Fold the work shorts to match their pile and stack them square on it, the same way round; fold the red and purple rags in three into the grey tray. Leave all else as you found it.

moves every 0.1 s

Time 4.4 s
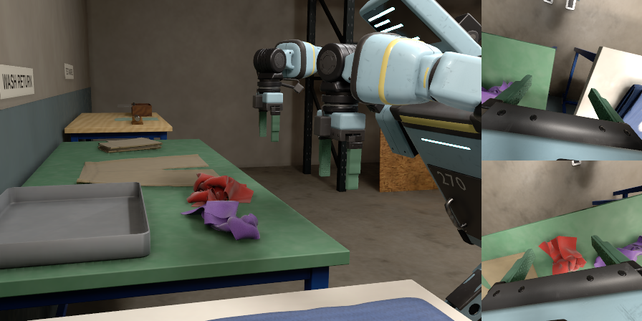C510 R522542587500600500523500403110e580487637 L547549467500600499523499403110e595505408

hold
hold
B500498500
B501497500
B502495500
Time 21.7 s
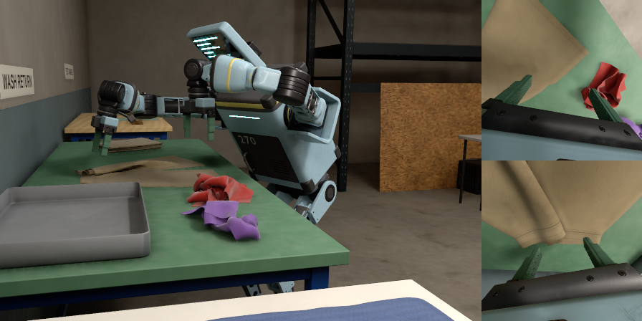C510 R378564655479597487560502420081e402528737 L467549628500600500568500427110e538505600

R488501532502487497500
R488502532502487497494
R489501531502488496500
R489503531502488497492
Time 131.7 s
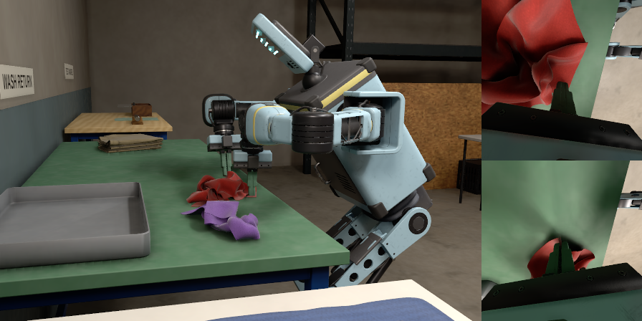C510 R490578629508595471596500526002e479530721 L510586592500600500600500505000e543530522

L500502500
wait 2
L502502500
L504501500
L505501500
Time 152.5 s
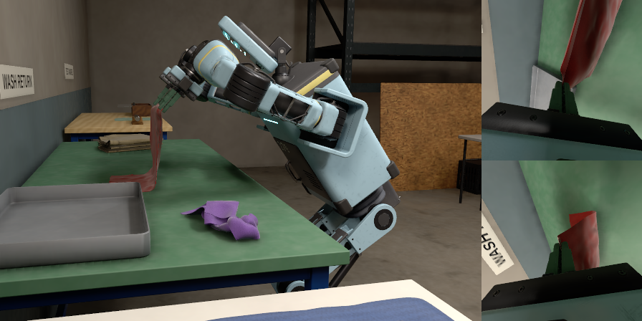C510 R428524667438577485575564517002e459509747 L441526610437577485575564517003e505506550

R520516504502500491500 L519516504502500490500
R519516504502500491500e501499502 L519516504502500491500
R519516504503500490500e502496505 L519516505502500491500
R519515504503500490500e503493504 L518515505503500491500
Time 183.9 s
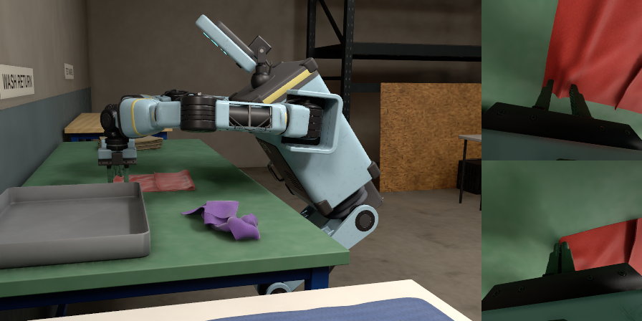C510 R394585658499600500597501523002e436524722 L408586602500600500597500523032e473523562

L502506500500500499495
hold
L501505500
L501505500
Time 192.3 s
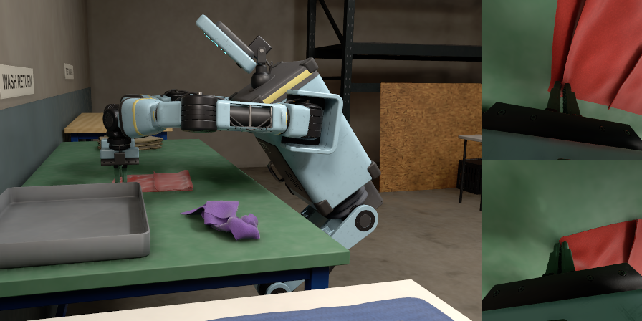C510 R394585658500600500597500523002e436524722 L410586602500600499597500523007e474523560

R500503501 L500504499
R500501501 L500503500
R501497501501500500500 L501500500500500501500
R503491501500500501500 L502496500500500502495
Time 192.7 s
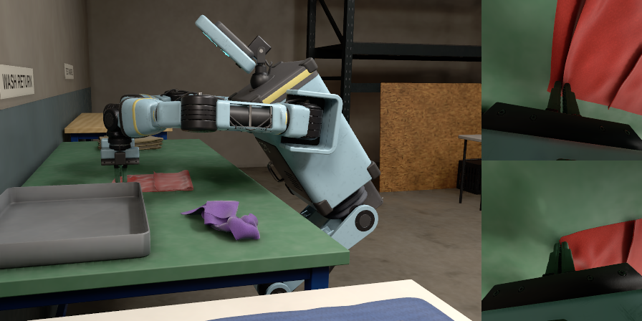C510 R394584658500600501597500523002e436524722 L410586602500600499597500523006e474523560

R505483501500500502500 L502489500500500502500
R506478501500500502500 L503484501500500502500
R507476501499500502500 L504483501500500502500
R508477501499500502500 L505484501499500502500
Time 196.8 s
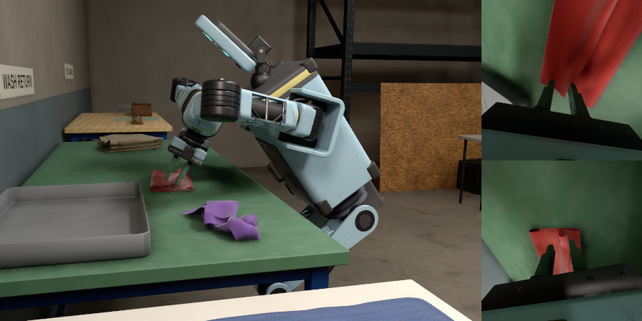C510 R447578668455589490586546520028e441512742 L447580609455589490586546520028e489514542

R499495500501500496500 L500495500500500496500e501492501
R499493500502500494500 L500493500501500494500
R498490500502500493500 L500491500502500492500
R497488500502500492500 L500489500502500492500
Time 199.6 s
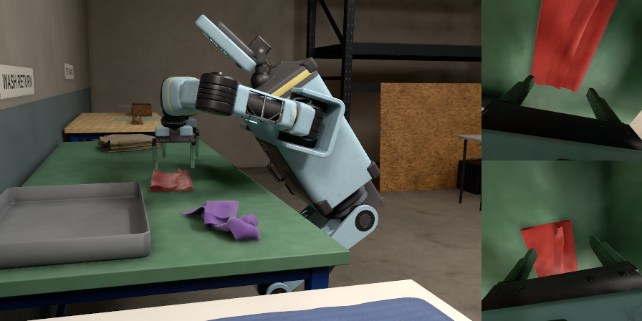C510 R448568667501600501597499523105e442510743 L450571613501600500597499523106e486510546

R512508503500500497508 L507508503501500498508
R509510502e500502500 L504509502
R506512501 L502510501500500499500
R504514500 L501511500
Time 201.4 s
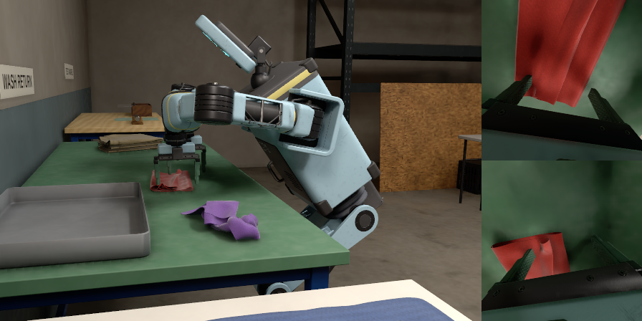C510 R453583668503600501597497523110e440518743 L452584614503600501597497523110e484516546

R504500501 L504500501
R506500501 L505500501
R506499502 L505500501500500499500
R506499502 L505499501
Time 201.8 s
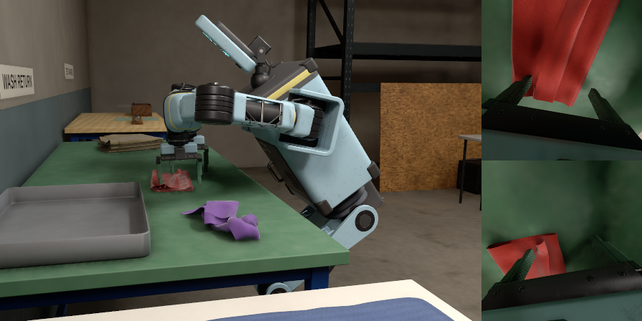C510 R456583668503600501597497523110e440518743 L454584615504600501597496523110e485516545

R505499501 L505499502
R504499501 L505498501
R503498501 L504498501
R503497501 L503497501
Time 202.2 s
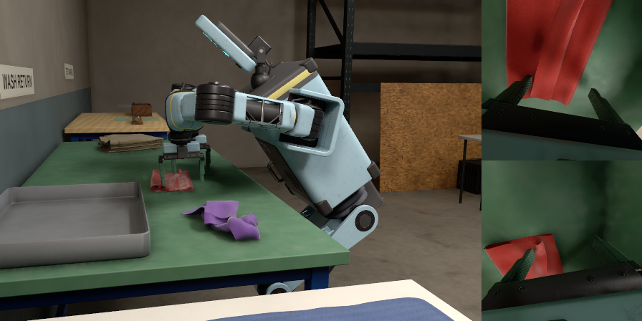C510 R457583669503600501597497523110e440517743 L456583615504600501597496523110e485516545

R503497500 L503496501
R503497500 L504496501
R503496501e501495500 L505496500
R503496501e501495501 L505496501
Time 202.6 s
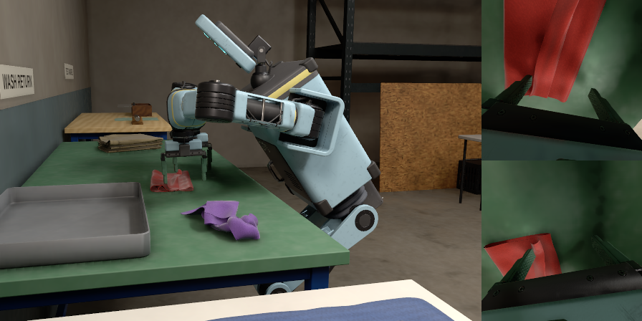C510 R458581669503600501597497523110e440516743 L458581615504600501597496523110e485515545

R504497501e501496499 L504496501
R504498501 L504497501
R503497501 L503496501
hold
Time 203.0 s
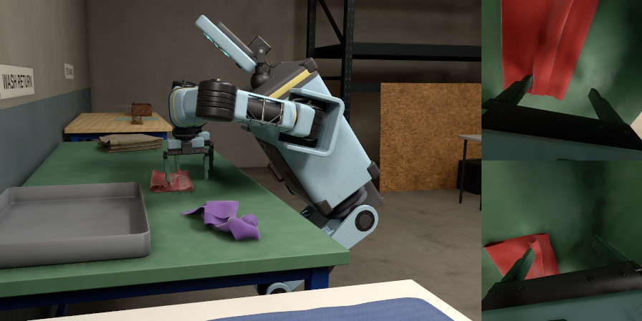C510 R460580669503600501597497523110e441515743 L459580616504600501597496523110e486514545

L501499500
hold
hold
R499494500500504500492 L497496499500500501490
R498488501500508501485 L494491499500500502481
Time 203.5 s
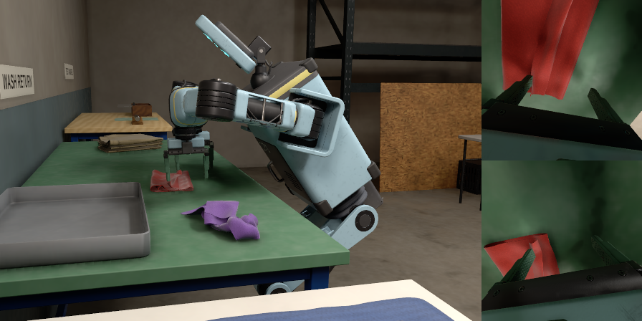C510 R460580669503600501597497522110e441514743 L459580616504600501597496523108e486514545

R497483502500510502500 L491489498500500502500
R496482503500510502493 L491490498500500502488
R495484504500510501500 L490493498
R494487506500511501495 L490495498499500501486
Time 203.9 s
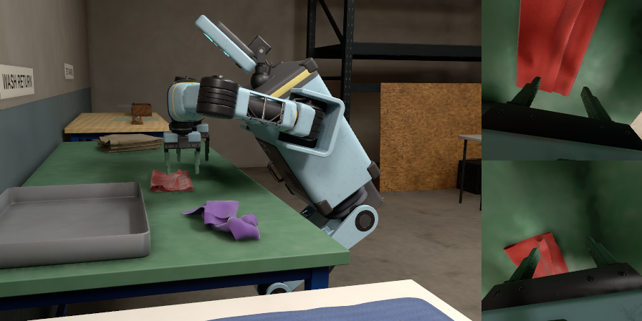C510 R458572670501600500600499508088e442510746 L456575615501600501597499523079e486512545

R492488511500512500500 L489498497
R489489517500513500494 L488500497500500501484
R486490523500514500500e512496525 L486501497
R484491527500514500495e515496530 L486501496500500500483
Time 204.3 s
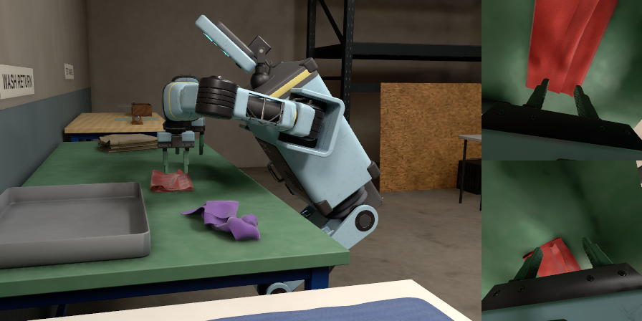C510 R455567676501600500599499489077e446508754 L451575614500600500597500523049e486512545

R483491531500514500500 L487501496
R482492534500514500495 L487501496500500500484
R482493535501514500500 L488501497
R482493535501515500495 L489501497500500500487
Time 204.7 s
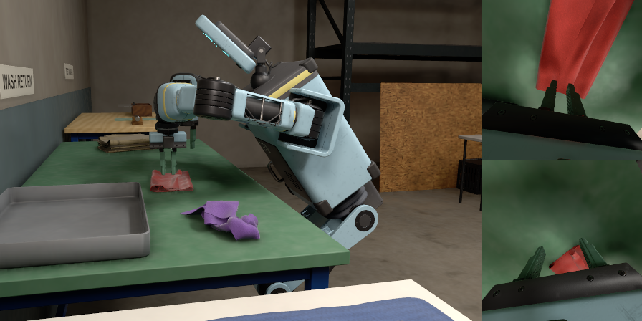C510 R446563691501600500594499466067e454510768 L444575612500600500597500523020e485513546

R483494534500515500500 L491501498e498499503
R484494531500514500500 L494502498500500500494e499498502
R487495528501514500500 L497503499
R489495524501514500500 L499504500
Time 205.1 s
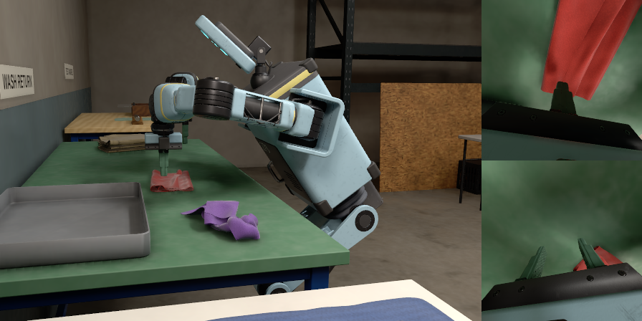C510 R440561703501600499586499449062e462513778 L441576611500600500597500523000e484513547

R491496522501515501500e513502513 L500506500
R491497521500515501497e513501512 L500508500
R490497522500515500500 L500509500
R489498523500515499500 L500509500
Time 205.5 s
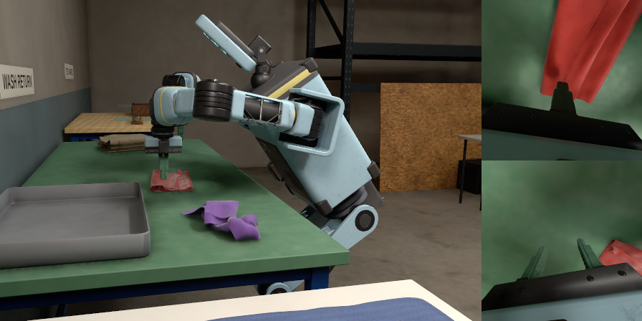C510 R436559714500600500571499429059e467514784 L441579611500600500597500523000e484515547

R488498524500515500500 L500510500
R488498523500515500500 L501509500
R489498519501515500500 L501507500
R492499514501513500500 L500505500
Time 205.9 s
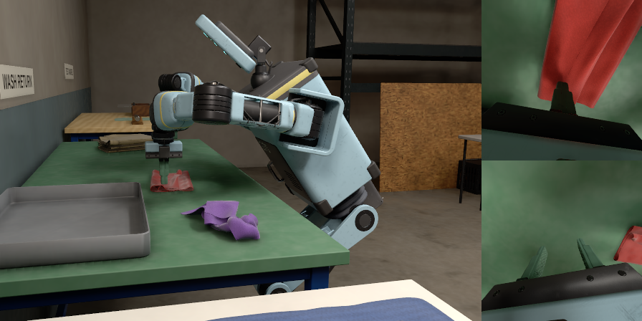C510 R431558724501600500553499415059e472517788 L442583611500600500597500523000e483517547

R495500508500508500500
R499500503500503500500 L500501500
hold
hold
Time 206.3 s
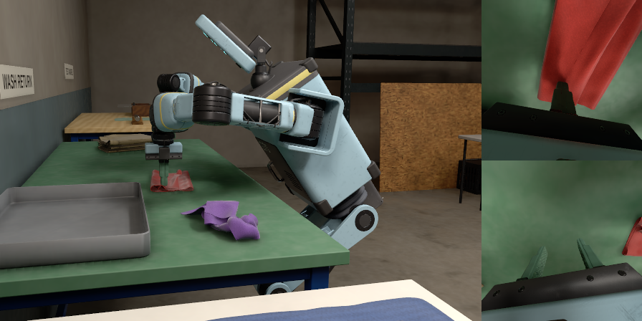C510 R430558726501600500547499412059e472517788 L442583611500600500597500523000e483517547

L503501501
L507501501
L510501502
R500500500 L511501502
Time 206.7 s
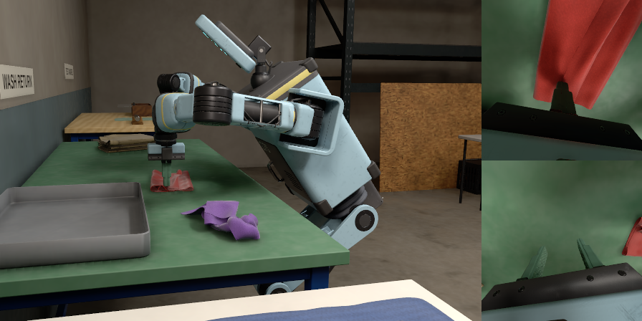C510 R430558726501600500547499412059e472517788 L444584612500600500597500523000e484517546

L511501502
L510501502
L509500503
L509500503
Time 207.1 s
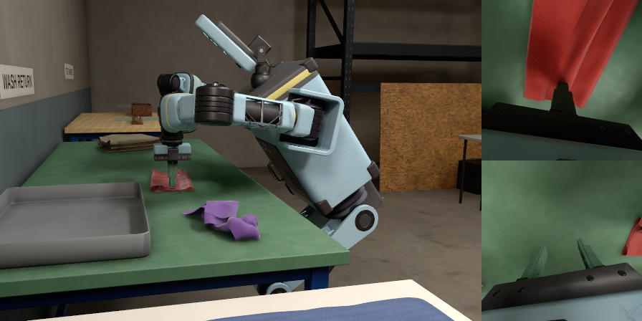C510 R430558726501600500547499412059e472517788 L448584613500600500597500523000e484517545

L509499503
L508500504
L506500504
L506500505
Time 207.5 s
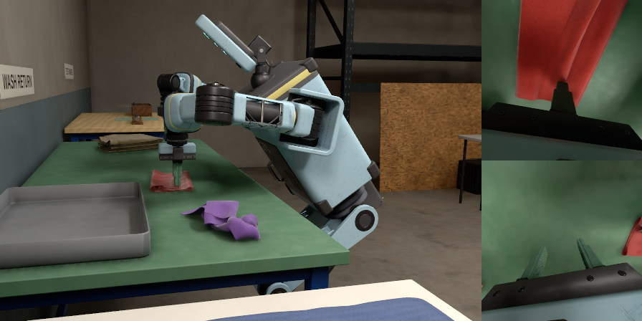C510 R430558726501600500547499412059e472517788 L452584614500600500597500523000e485517545

L504500507
L502500509
L500500511
L499500514
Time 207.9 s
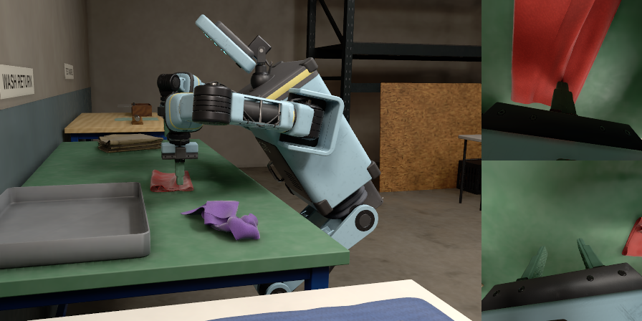C510 R430558726501600500547499412059e472517788 L453584618500600500597500523000e483517548

L498501516e491495514
L498501517e490496516
L498500517
L498499517
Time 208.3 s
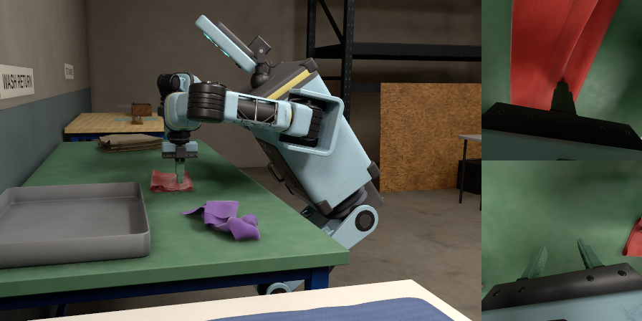C510 R430558726501600500547500412059e472517788 L452584625500600500597500523000e479516554

L498499518
L498500519
L498500519
L498500519
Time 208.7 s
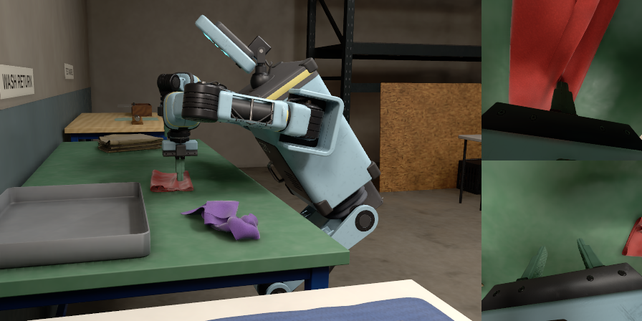C510 R430558726501600500547500412059e472517788 L451584633500600500597500523000e475516561

L498500516
L499500512
L500500506
L500500502
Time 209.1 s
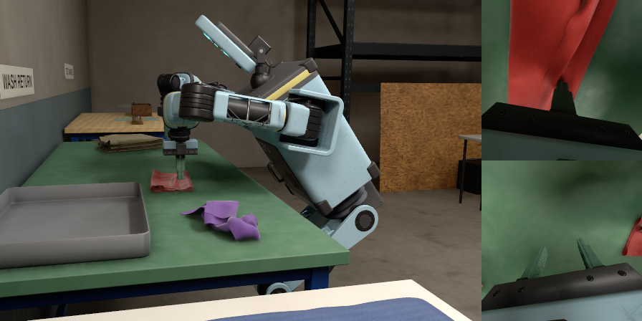C510 R430558726501600500547499412059e472517788 L451584638500600500597500523000e473516565

hold
hold
R501500497500495501505 L500494499
R503500493500489501509e499494498 L500487497
R505500488500486500500e495494495 L500483496
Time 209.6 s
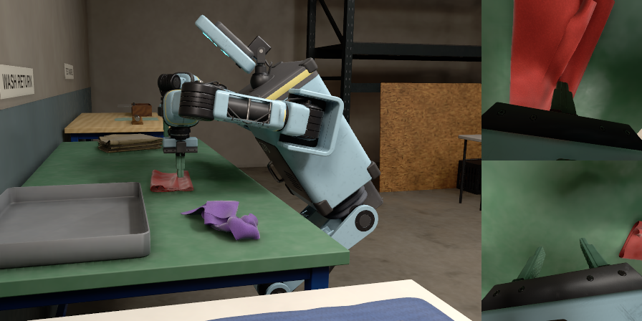C510 R430558724500600500553500416068e472516788 L451581638500600500597500523000e473515565

R506499486500486500504 L500483494500500500510
R506500485500486500500 L500487494500500500508
R507500484500485500506 L500492493500500500519
R507501481500485500500 L501495491
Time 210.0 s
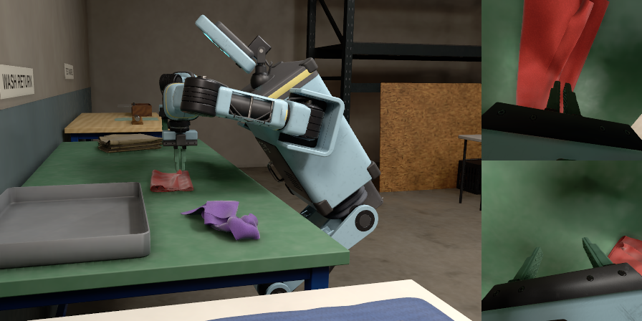C510 R433558718500600500570500429078e469515785 L451576635500600500597500523015e475512562

R508502479500485500505 L501496488499500499519
R509503477500484500500 L501497486
R509503475500484500505 L501497484500500500515
R509504473499485500500e486491483 L502497483
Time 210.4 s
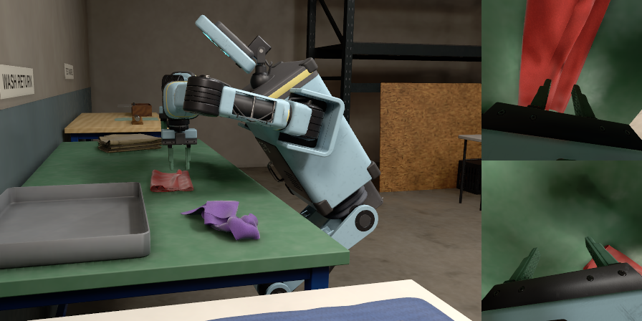C510 R436559710500600500583500445088e463513780 L451574630501600500597500523041e477512557

R510505473499485500506 L501498482500500500515
R510505472500484500500 L502499483
R510505472500484500505 L502499484500500500515e510496487
R510505472500485500500 L501499485e509498488
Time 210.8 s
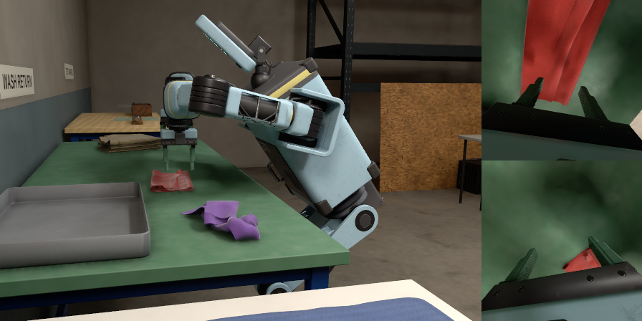C510 R441561696500600500595500468099e457510772 L452573622500600500597500523076e481511551

R510506472499485500503 L501499486500499500509e508500489
R510506472499485500500 L501500488
R510506471500486499500 L500500490500500499508
R511506469500487499500 L500500491
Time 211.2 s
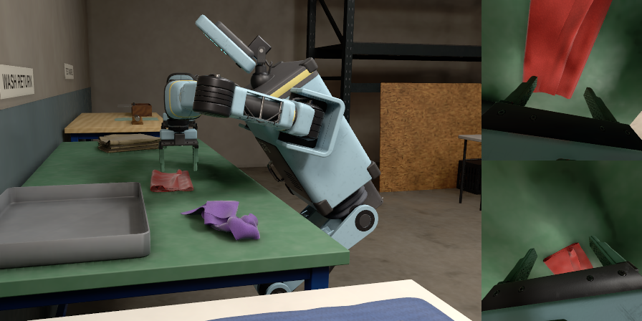C510 R445564686500600500599500487102e450509761 L452573617500600500597500523092e484511547

R511507467500488499505e485496469 L500501491500500499507
R511507467500488499500 L501501492500500499500
R510507469500488499500 L501501493500500499507
R509509475499487499500 L500501494500500499500
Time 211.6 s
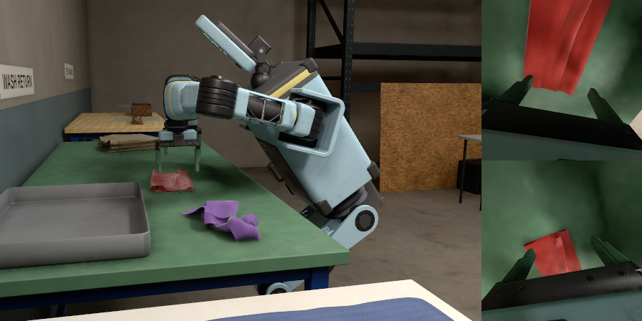C510 R450567670502600501600498508107e443509747 L453574614502600500597498523107e486512545

R507510481499488499503 L500502496500500499500
R505511489500491499500 L500503498500500499500
R504512496500495499500 L501505499
R503516500 L501508500
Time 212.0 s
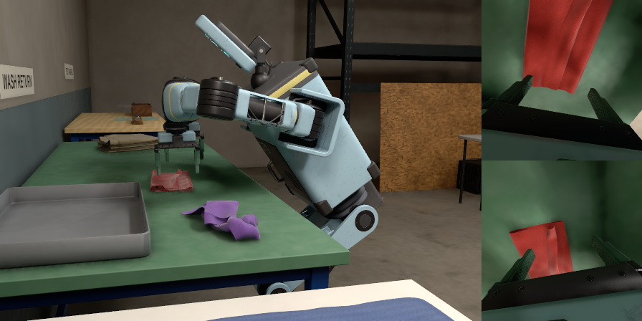C510 R452571665503600501598497521110e441511741 L453575612503600500597497523107e487513544

R502518501500499500500 L501512501
R501517501e499504498 L501513501
R501515500e499503498 L501512500
R501511500 L500510500
